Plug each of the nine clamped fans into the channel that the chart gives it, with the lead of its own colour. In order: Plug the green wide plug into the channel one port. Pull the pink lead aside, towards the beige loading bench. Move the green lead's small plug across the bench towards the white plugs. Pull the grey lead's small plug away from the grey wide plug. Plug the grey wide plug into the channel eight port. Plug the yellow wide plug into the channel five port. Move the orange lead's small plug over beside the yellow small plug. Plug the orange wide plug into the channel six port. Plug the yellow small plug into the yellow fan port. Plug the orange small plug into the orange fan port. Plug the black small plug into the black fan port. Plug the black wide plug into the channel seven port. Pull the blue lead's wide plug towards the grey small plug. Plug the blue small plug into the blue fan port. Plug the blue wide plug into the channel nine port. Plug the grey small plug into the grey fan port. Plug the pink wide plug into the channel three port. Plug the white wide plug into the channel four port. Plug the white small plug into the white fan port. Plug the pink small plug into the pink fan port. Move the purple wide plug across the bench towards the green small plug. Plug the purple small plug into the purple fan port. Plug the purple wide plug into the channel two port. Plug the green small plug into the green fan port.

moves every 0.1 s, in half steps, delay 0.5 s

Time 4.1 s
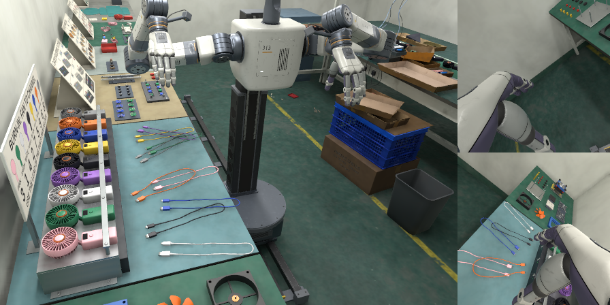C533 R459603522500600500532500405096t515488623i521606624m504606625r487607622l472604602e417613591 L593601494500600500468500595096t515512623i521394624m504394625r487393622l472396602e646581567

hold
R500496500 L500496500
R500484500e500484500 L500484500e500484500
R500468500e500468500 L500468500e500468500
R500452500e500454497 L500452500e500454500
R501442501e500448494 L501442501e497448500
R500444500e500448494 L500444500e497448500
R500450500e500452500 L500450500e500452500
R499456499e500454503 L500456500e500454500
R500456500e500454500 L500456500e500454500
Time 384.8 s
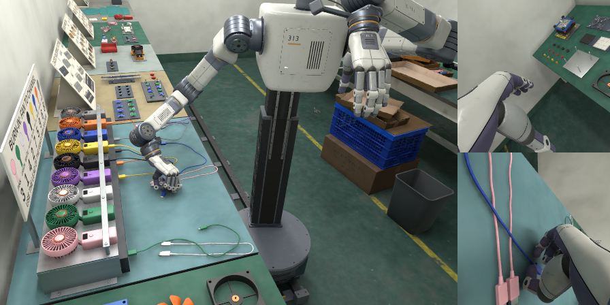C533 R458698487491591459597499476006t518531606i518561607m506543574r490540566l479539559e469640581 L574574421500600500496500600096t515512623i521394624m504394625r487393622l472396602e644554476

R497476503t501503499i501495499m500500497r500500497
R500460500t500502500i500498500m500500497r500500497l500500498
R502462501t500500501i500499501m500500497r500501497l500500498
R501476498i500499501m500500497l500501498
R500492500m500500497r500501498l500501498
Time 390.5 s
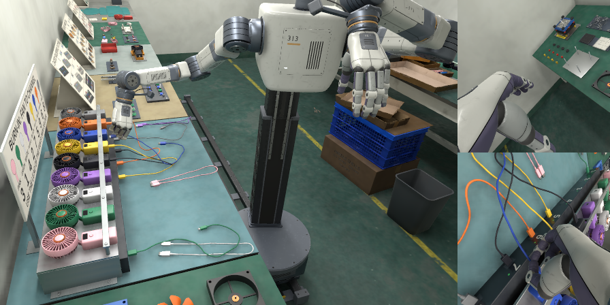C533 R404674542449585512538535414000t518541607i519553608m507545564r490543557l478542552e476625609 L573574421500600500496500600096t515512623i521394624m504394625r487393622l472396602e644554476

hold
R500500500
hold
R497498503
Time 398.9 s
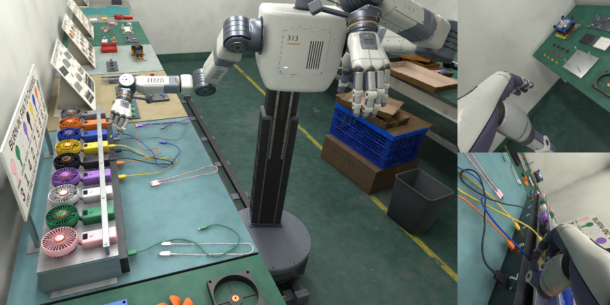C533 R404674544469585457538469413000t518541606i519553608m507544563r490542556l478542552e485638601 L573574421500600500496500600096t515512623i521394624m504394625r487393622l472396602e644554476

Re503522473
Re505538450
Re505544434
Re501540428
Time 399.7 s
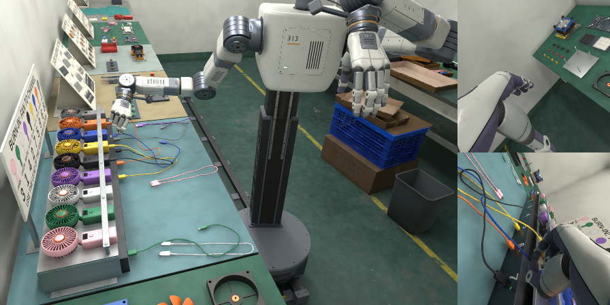C533 R404674545469584456538469413000t518541606i519553608m507544563r490542556l478542552e485642596 L573574421500600500496500600096t515512623i521394624m504394625r487393622l472396602e644554476

R549470517503500499500i501494496r500500499e545502537
R568458525t500505497i501495497
R576450526504500500500i500495497
R578446527512502503500
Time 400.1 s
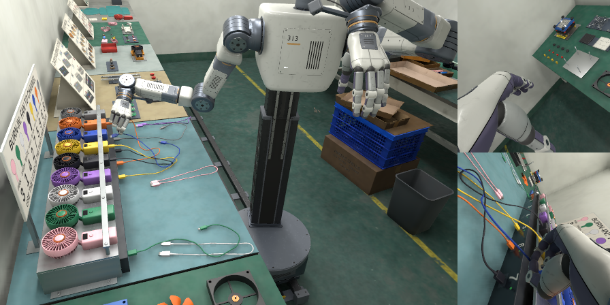C533 R404674545469584456538469413000t518541607i519552608m507544563r490543556l478542552e485649582 L573574421500600500496500600096t515512623i521394624m504394625r487393622l472396602e644554476

R574446526522506505500t500507496i501493496
R576448526524506504500i501493495e563490545
R578450527523506503500t500508495i501492495
R579452528518504504500t501509494i502491494e557494520
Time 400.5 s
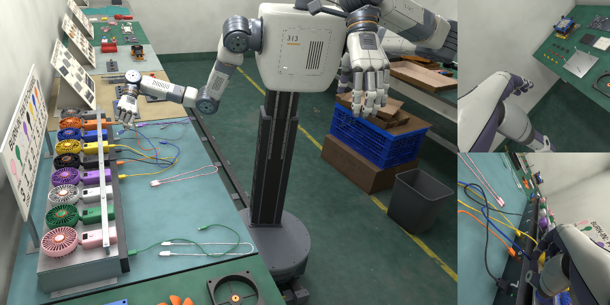C533 R412669547469585458538470412000t518541607i519552608m507545563r490543556l478542551e492650584 L573574421500600500496500600096t515512623i521394624m504394625r487393622l472396602e644554476

R582456527516504503500t501510494e552510486
R583462525514504502500e545520463
R581470524514502502500e538522458
R569476521513502501500e534514471
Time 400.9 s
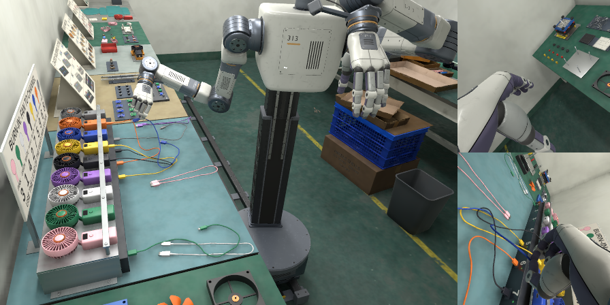C533 R426659553465588469536482408000t518541607i519552608m507545563r490543556l478542551e505650591 L573574420500600500496500600096t515512623i521394624m504394625r487393622l472396602e644554476

R553482519509502500500
R527490512
Rt501509495
Rt500506496i501494496
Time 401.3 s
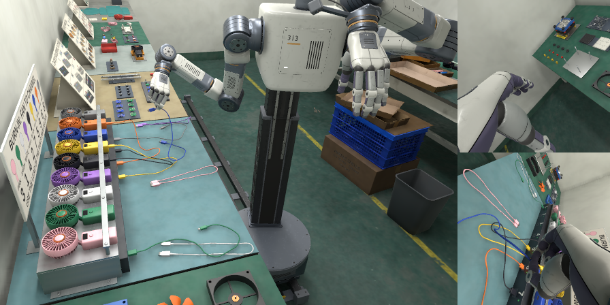C533 R442650559462590481533494406000t518541607i519552608m507545563r490543556l478542551e515651591 L573573421500600500496500600096t515512623i521394624m504394625r487393622l472396602e644554476

Rt500504497i501495497
hold
Rt500505497m500500501r499500501l501500501
R500500500
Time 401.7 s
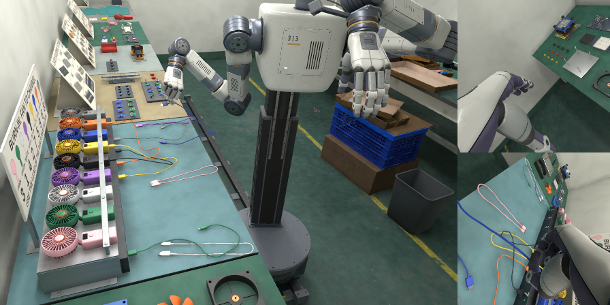C533 R453646563461591487532500405000t518541607i519552608m507545563r490543556l478542551e521652588 L573574421500600500496500600096t515512623i521394624m504394625r487393622l472396602e644554476

hold
hold
hold
hold
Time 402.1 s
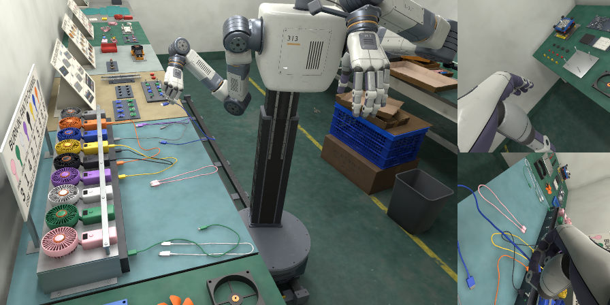C533 R453647563461591487532500405000t518541607i519552608m507545563r490543556l478542551e521652588 L573574421500600500496500600096t515512623i521394624m504394625r487393622l472396602e644554476

hold
hold
hold
hold
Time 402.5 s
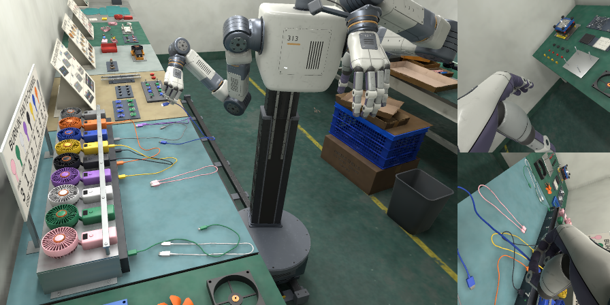C533 R453647563461591487532500405000t518541607i519552608m507545563r489543557l478542551e521652588 L573574421500600500496500600096t515512623i521394624m504394625r487393622l472396602e644554476

hold
hold
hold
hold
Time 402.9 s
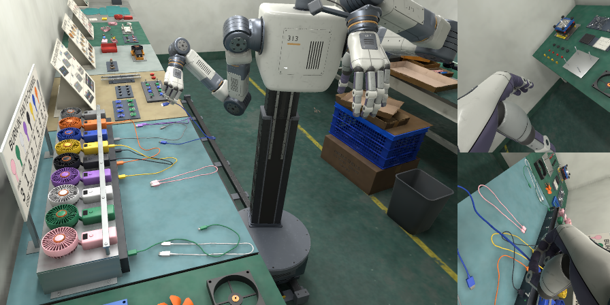C533 R453647563461591487532500405000t518541607i519552608m507545563r489543557l478542551e521652588 L573574421500600500496500600096t515512623i521394624m504394625r487393622l472396602e644554476

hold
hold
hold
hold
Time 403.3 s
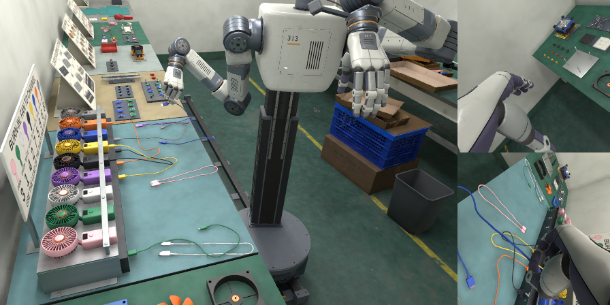C533 R453647563461591487532500405000t518541607i519552608m507545563r489543557l478542551e521652588 L573574421500600500496500600096t515512623i521394624m504394625r487393622l472396602e644554476

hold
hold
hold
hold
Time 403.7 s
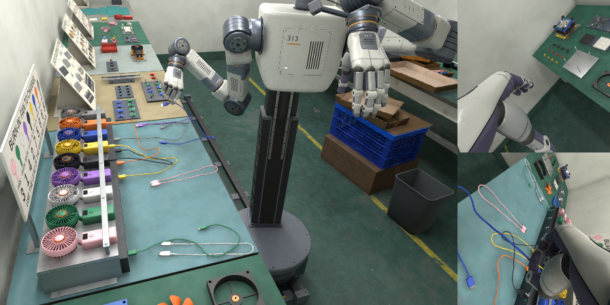C533 R453647563461591487532500405000t518541607i519552608m507545563r489543557l478542551e521652588 L573574421500600500496500600096t515512623i521394624m504394625r487393622l472396602e644554476

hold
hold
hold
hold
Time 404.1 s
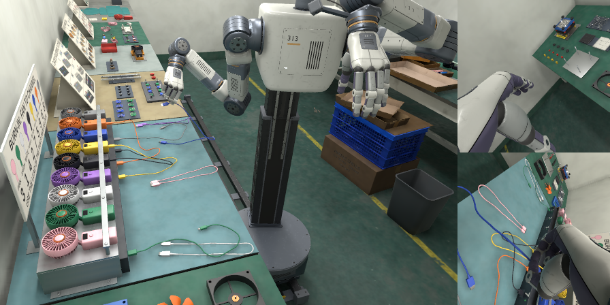C533 R453647563461591487532500405000t518541607i519552608m507545563r489543557l478542551e521652588 L573574421500600500496500600096t515512623i521394624m504394625r487393622l472396602e644554476

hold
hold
R500504500
R497524497e509508480
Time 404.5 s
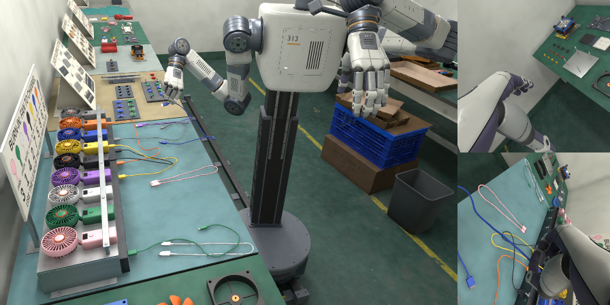C533 R453647563461591487532500405000t518541607i519552608m507545563r489543557l478542551e521652588 L573574421500600500496500600096t515512623i521394624m504394625r487393622l472396602e644554476

R492546492e516516459
R489566486e516522439
R486574481e514522432
R484580478t500506496i501494496e511522424
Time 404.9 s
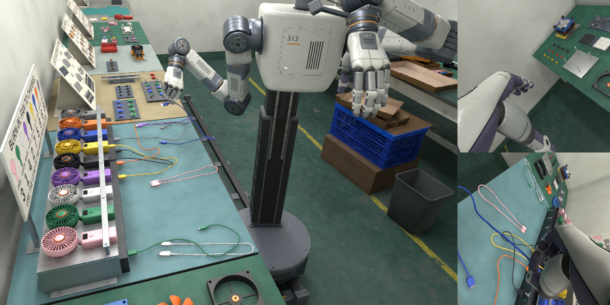C533 R453647563461591487532500405000t518541607i519552608m507545563r489543557l478542551e521652588 L573574421500600500496500600096t515512623i521394624m504394625r487393622l472396602e644554476

R483576475t501507496i502493496r500500499e507518424
R484568478t501508495i502492495m500500499e502514431
R486554481t500509495i501491495e501510444
R492532488t499510494i499491494l500500499e500506465
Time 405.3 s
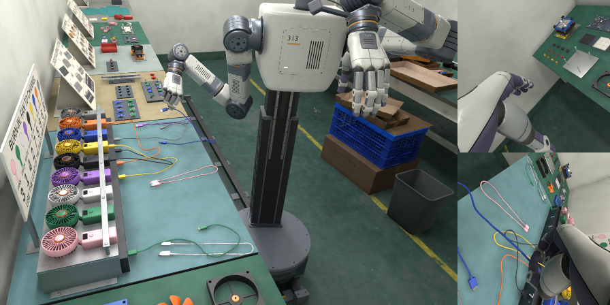C533 R451654561461591487532500405000t518541607i519552608m507545563r489543557l478542551e523655581 L573573421500600500496500600096t515512623i521394624m504394625r487393622l472396602e644554476

Re500502485
R500502500t498508495i498494495
Rt500505497i501496497
Rm500500501
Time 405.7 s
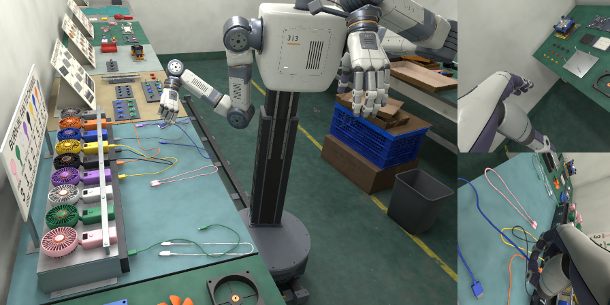C533 R448669557461591486532499405000t520541607i522552608m507545563r489543556l478542551e525658567 L573574421500600500496500600096t515512623i521394624m504394625r487393622l472396602e644554476

Rl501500501
hold
Rr500500501
hold
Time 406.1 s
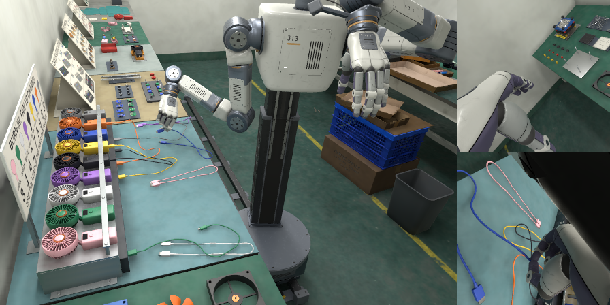C533 R447673555461591487532500405000t518541607i519552608m507545562r490543556l478542551e524659563 L573574421500600500496500600096t515512623i521394624m504394625r487393622l472396602e644554476

hold
hold
hold
R503518499e505502483
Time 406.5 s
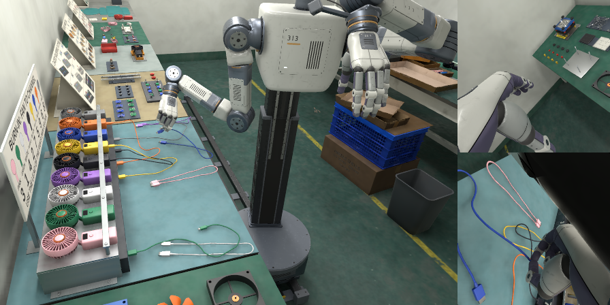C533 R447673555461591487532500405000t518541607i519552608m507545563r490543556l478542551e524659563 L573574421500600500496500600096t515512623i521394624m504394625r487393622l472396602e644554476

R506538501e509502465
R509556500e514502452
R509560500e513502451
R509564500e512500453
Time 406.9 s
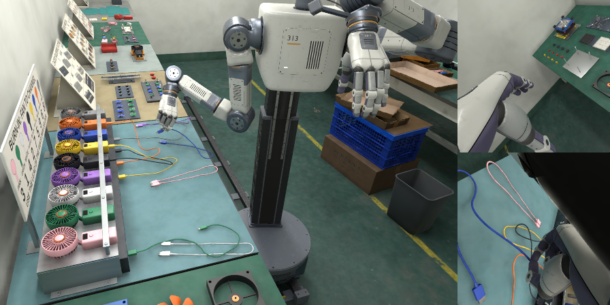C533 R447673555461591487532500405000t518541607i519552608m507545563r490543557l478542551e524659563 L573574421500600500496500600096t515512623i521394624m504394625r487393622l472396602e644554476

R511564500e509500454
R513562499t500506497i501495497e508498458
R517560501502500501500i501494496r500500499e507498459
R518550504t501508496i502493496e503498462
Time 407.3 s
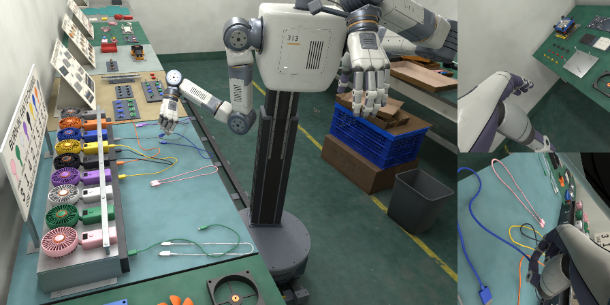C533 R448679556461591487532500405000t518541607i519552608m507545563r490543557l478542552e526659558 L573573421500600500496500600096t515512623i521394624m504394625r487393622l472396602e644554476

R517536505t500505497i501495497e500496465
R512520503500500500500e497498477
hold
Rt500506497i501494497
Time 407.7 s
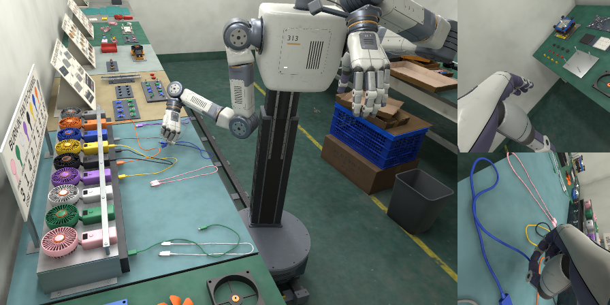C533 R450691556461591486532500405000t518541607i519552608m507545563r490543557l478542552e527659549 L573574421500600500496500600096t515512623i521394624m504394625r487393622l472396602e644554476

Rt500507496
Rt501508496i502493496
Rt501509495i502492495m500500499
Rt500510495i500491495l500500499
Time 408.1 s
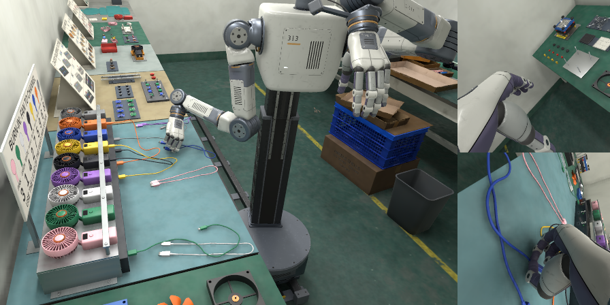C533 R453698556460591487532500405000t518541607i519552608m507545563r490543556l478542551e527658543 L573573421500600500496500600096t515512623i521394624m504394625r487393622l472396602e644554476

Rt499511494i498491495
Ri497492495
hold
hold
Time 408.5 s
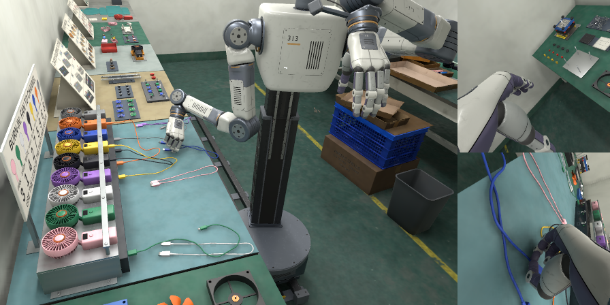C533 R453698556460591487532500405000t519541607i520552608m507545563r490543556l478542551e527659542 L573574421500600500496500600096t515512623i521394624m504394625r487393622l472396602e644554476

Rt501510494
R497506501t500504497i500498498m500499503r500499502l500499501e493498491
Rt500495500i499508500m500499506r500498507l501498505e492498488
Rt499489501i498513501m500498508r500498506l501497506
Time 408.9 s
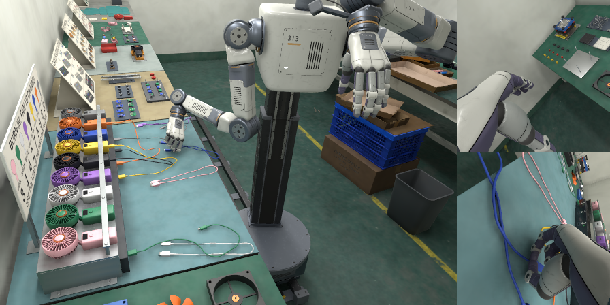C533 R453698556461591487532500405000t519541607i521551607m507545562r490543556l478542551e527659542 L573574421500600500496500600096t515512623i521394624m504394625r487393622l472396602e644554476

Rt500487502i498514502m500500506l501499507
Rt500487503i497513502m499500506r500500502
Rt500490501i498509502r500500502l500500502
R498502499i499506501m500500502r500500502l500500501
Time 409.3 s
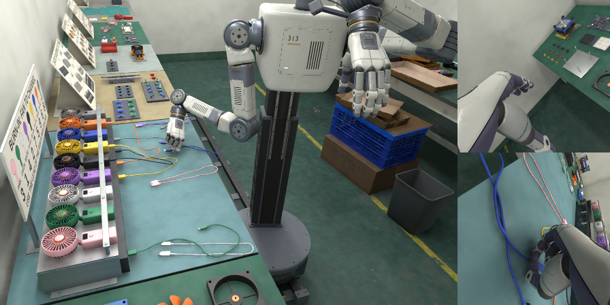C533 R453698556461591487532500405000t518541606i520551607m507545563r490542556l478541551e527659542 L573574421500600500496500600096t515512623i521394624m504394625r487393622l472396602e644554476

Rt501494501i499505502r500500503
Rt501503499i500498500m500500499r500500501l501500500
Rt501509498i501493499m500500497r500500497l501500497
Rt501512497i501491497r500500497
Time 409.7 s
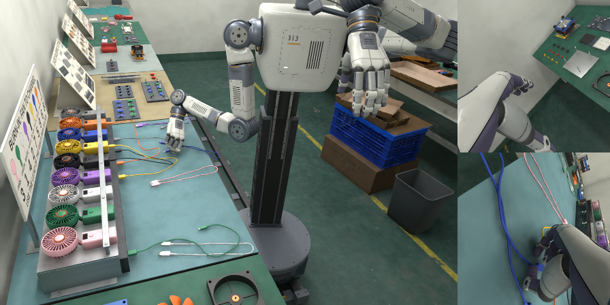C533 R453698556461591487532500405008t517531606i518564607m506544572r490540563l479539559e526658541 L573574421500600500496500600096t515512623i521394624m504394625r487393622l472396602e644554476

Rm500500497r500500497
Ri501496499m500500497r500500497l501501498
Rt500493503i499505504m500500502r500500502l500500502
Ri499506504m500499504r500501504l500500503
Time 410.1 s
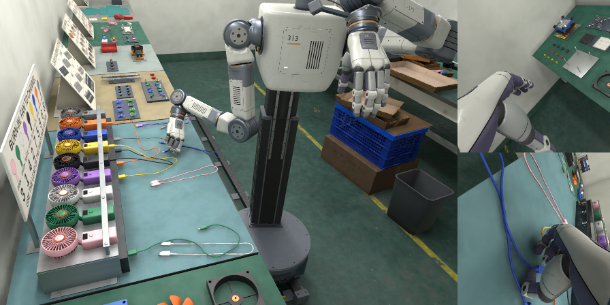C533 R453698556461591487532500405015t517525606i517567607m506544574r490540566l478539559e526658541 L573574421500600500496500600096t515512623i521394624m504394625r487393622l472396602e644554476

R496500498500490500500i498507503e488502503
R490500498500476500500i499506502m500500502r500500502l500500502e483506525
R484502497500466500500t499498501i499505502m500501501e483508554
R481508498500464500500t499498501e489508571
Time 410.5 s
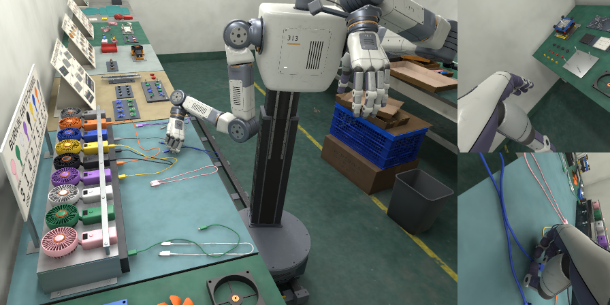C533 R453699556461591487532500405000t518537603i519559604m506544569r490540562l479539556e526658541 L573574421500600500496500600096t515512623i521394624m504394625r487393622l472396602e644554476

R486510498500474500500e490504557
R489510500500486500500i499502502
Ri499501503
Rt500498501
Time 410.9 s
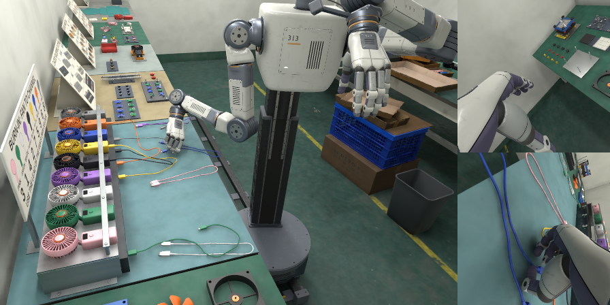C533 R453698556461591484538500407009t518530606i518565607m506543573r490541565l479539559e525659542 L573574421500600500496500600096t515512623i521394624m504394625r487393622l472396602e645554476

R494510499i500500503
R494508499
R491502500t500498502
R487498501i499500503e499500513
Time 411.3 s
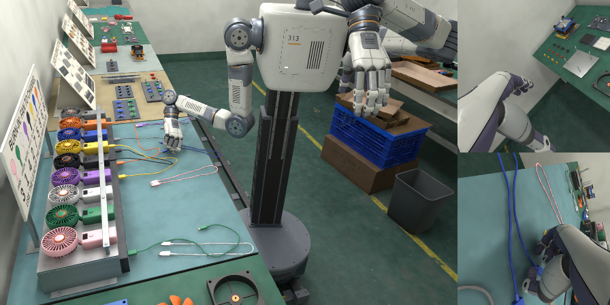C533 R451698556465591478554500416011t517529606i517567607m506544574r490540566l479539560e523660552 L574573421500600500496500600096t515512623i521394624m504394625r487393622l472396602e644554476

R484498502i499499503
R488502502t500501500
R493508501t500501499
R497512501e495500491
R497512501t500501499i500499500
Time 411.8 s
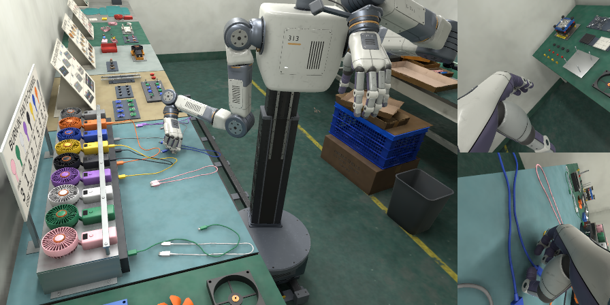C533 R451698555465591477555500416011t517528606i518566607m506544574r490540566l479539560e523660553 L574574421500600500496500600096t515512623i521394624m504394625r487393622l472396602e644554476

hold
hold
hold
Ri500498501
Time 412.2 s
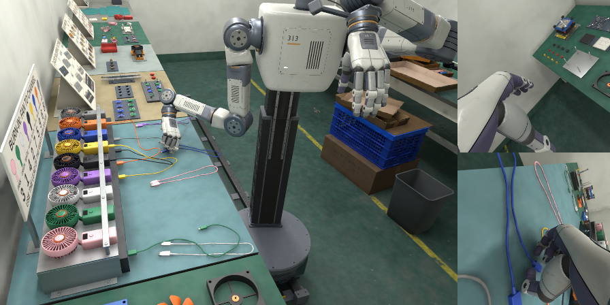C533 R449698556465591477555500416011t517528607i517566609m506544574r490540566l479539560e522660555 L573574421500600500496500600096t515512623i521394624m504394625r487393622l472396602e644554476

Rt500504500i501495500
hold
Rt500504500
Ri501495500
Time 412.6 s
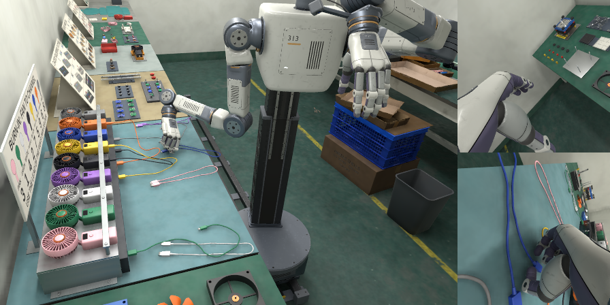C533 R449698555465591477555500416010t517529606i517566608m506544574r490540566l479539560e521660553 L573574420500600500496500600096t515512623i521394624m504394625r487393622l472396602e645554476

hold
Rt500497500i500499500
Rt501501499i501496499m500500499r500500499l500500499
Rt501505497i501492497m500500497r500500497l501500497
Rt501508497i502490497
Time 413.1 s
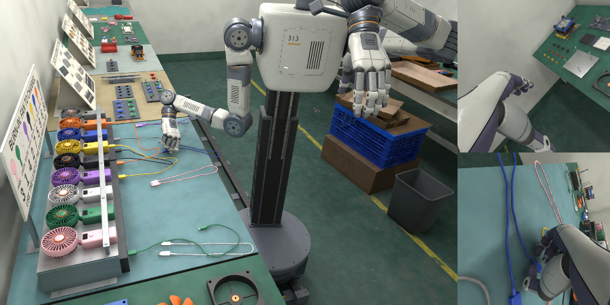C533 R449698555465591477555500416006t517533606i518565608m506544574r490540566l479539560e521660553 L573574420500600500496500600096t515512623i521394624m504394625r487393622l472396602e645554476

Rm500500497r500500497l501501497
R499498502t501505498i501495499m500500497r500500497l501500497
R499486502t500503499m500500497r500500497l500500498e506500516
R499472502t500503499i500496499m500500497r500500497l500500498e511498531
R500460500t500501500i500498500m500500497r500500497l500500498e513496541
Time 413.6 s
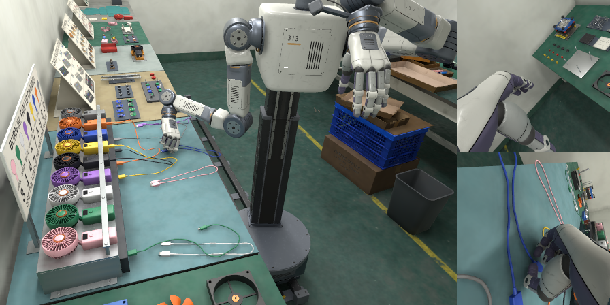C533 R449699555465591478554500416001t518536604i519559605m506544572r490540564l479539558e521660553 L573574421500600500496500600096t515512623i521394624m504394625r487393622l472396602e644554476

R500464500t500500501i500499501m500500497l500501498e510496533
R500480500m500500497r500501498l500501498
Rt500501500i500499500m500501498
Rt500502500i500498500r499501499l500501499
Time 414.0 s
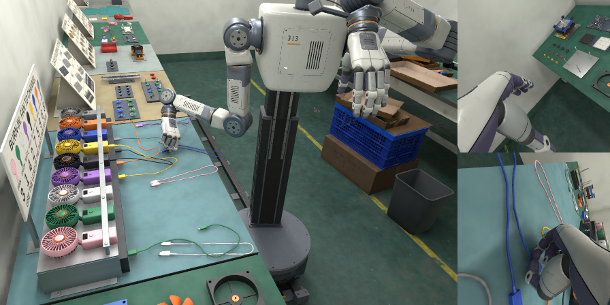C533 R449697556465591478554500416000t518541603i519555605m506544568r490540560l479539555e521660554 L573574420500600500496500600096t515512623i521394624m504394625r487393622l472396602e644554476

Rr499502499
hold
Rt500502499i500498499
Rt500503499
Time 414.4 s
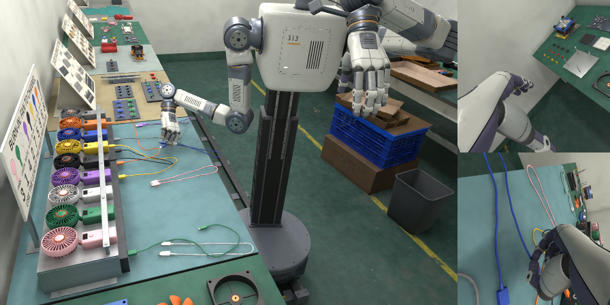C533 R449692556465591478554500416000t518540604i519554606m507544564r490541558l479541552e523659560 L573573421500600500496500600096t515512623i521394624m504394625r487393622l472396602e644554476

hold
hold
Ri500497499
R498498499
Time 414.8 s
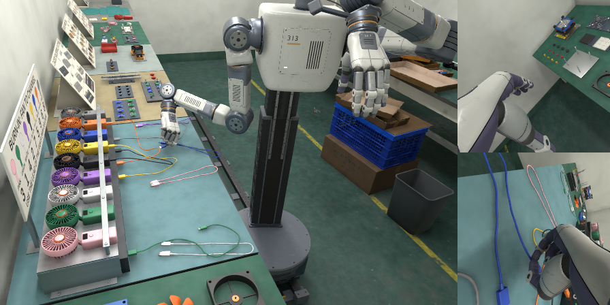C533 R449692556465591478554500416000t518541605i519554607m507544564r490543556l478541551e523659560 L573574421500600500496500600096t515512623i521394624m504394625r487393622l472396602e644554476

R483490504497502501500
R464480508496504500500e469502517
R442470512495506502500e450500529
R430462511493508501500e442496538
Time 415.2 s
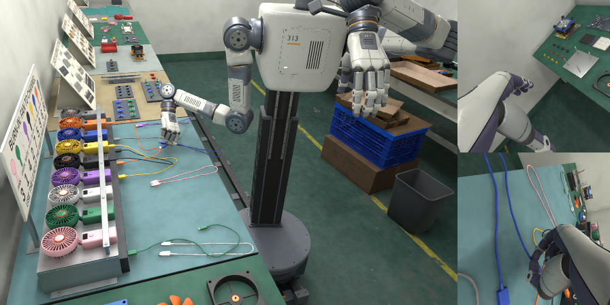C533 R449692556465591478554500416000t518541605i519554607m507544564r490543556l478541551e523659560 L573574421500600500496500600096t515512623i521394624m504394625r487393622l472396602e644554476

R421460505493510501500e441492546
R421460496491510500500e442488553
R422460483490510502500t500504498i501496498e447484551
R423462475489510504500e451482546
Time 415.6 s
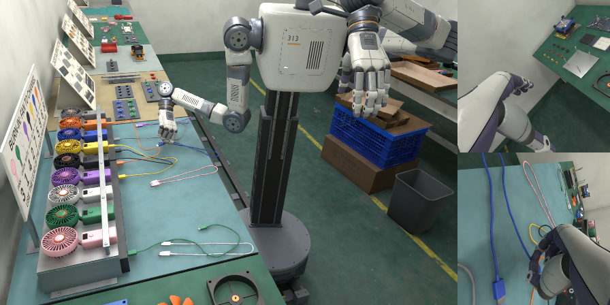C533 R444689557465591477553499415000t518541605i519554607m507544564r490543556l478541551e520659561 L573574420500600500496500600096t515512623i521394624m504394625r487393622l472396602e645554476

R427464468489512504500e452482536
R426468464488512502500t500506497i501494497m500501499e449488513
R426474459490510502500e443490490
R428482455e441488490
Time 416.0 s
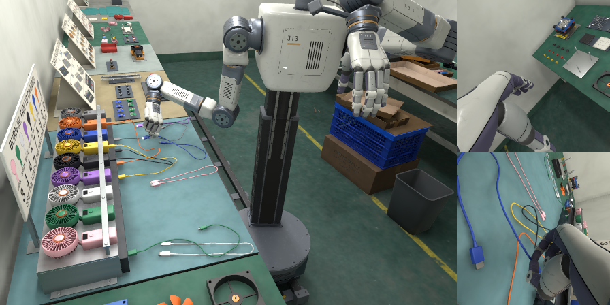C533 R429682557463589474548495412000t518541605i519554607m507544564r490543556l478541551e509658570 L573574421500600500496500600096t515512623i521394624m504394625r487393622l472396602e644554476

R442494457t500503498i500496498r500501499l500500499e455486504
R457502464t500504498i501496498e466488507
R478504480t500505497i501495497e484494502
R491500492t500505498e495498498
